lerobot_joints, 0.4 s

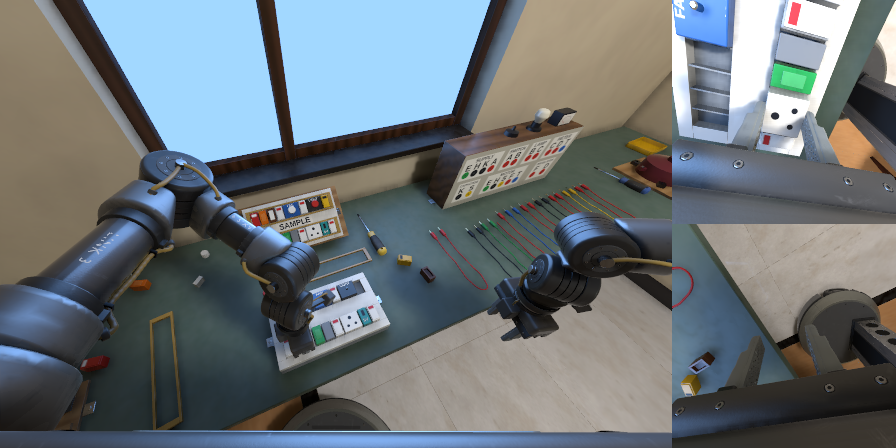R joints 95 63 -122 132 -68 -16 59, 342 -386 121, 0 0 -100, -99 -11 0, 50. L joints 84 5 -120 124 -66 -23 -43, 324 84 63, 1 -3 -100, -93 -37 0, 43. Torso joints 791. Base. Head 0 48. Camera 129 0 706, 67 0 -74, 0 -100 0
{"right_j1.pos": 95.0, "right_j2.pos": 63.3, "right_j3.pos": -121.6, "right_j4.pos": 131.9, "right_j5.pos": -67.7, "right_j6.pos": -16.0, "right_j7.pos": 58.6, "right_grip.pos": 45, "left_j1.pos": 83.6, "left_j2.pos": 5.3, "left_j3.pos": -120.2, "left_j4.pos": 123.7, "left_j5.pos": -65.8, "left_j6.pos": -23.1, "left_j7.pos": -43.2, "left_grip.pos": 39, "t1.pos": 791.3, "forward.pos": 0.0, "left.pos": 0.0, "turn_left.pos": 0.0, "pan.pos": 0.1, "tilt.pos": 48.0}

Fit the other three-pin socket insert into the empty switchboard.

{"right_j1.pos": 95.0, "right_j2.pos": 63.1, "right_j3.pos": -121.5, "right_j4.pos": 131.5, "right_j5.pos": -67.7, "right_j6.pos": -15.7, "right_j7.pos": 58.3, "right_grip.pos": 45, "left_j1.pos": 81.1, "left_j2.pos": 5.6, "left_j3.pos": -121.1, "left_j4.pos": 120.6, "left_j5.pos": -64.7, "left_j6.pos": -24.5, "left_j7.pos": -46.4, "left_grip.pos": 30, "t1.pos": 790.9, "forward.pos": 0.0, "left.pos": 0.0, "turn_left.pos": 0.0, "pan.pos": 0.0, "tilt.pos": 48.0}
